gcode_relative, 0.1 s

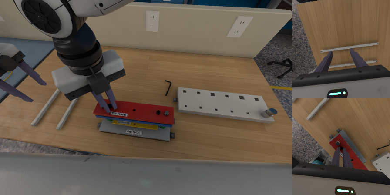R 312 124 138, 0 0 -100, 60 -80 0, 12. L 400 461 89, 0 0 -100, 99 -10 0, 73. Camera 140 3 450, 56 2 -83, 4 -100 0

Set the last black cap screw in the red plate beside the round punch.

T1 G91 G1 X0.3 Y-1.3 Z0.0 A-0.1 B0.0 C9.2 S26.8
